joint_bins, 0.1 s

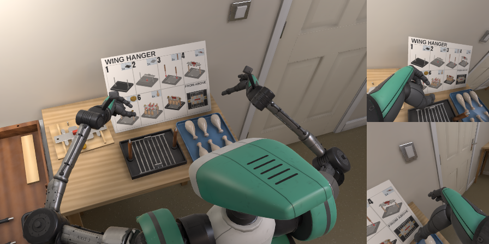R joints 48 55 -25 121 28 -84 112, 595 -273 208, 65 40 -65, 51 -86 -1, 96, tips 15 -12 123, 21 106 124, 4 106 125, -13 107 122, -28 104 102. L joints 76 58 -58 100 88 -47 56, 597 127 194, 1 -76 -65, -100 -3 2, 14, tips 15 -26 124, 15 -68 126, 6 -44 74, -10 -40 66, -21 -39 60. Torso joints 228. Base. Camera -262 342 1166, 59 -29 -76, -36 -93 8

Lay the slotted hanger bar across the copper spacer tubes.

128 128 128 128 128 128 128 255 128 128 128 128 128 128 128 128 128 128 128 128 128 128 128 129 128 127 114 139 127 110 40 128 129 129 128 128 128 128 128 128 128 128 128 128 128 128 128 128 128 128
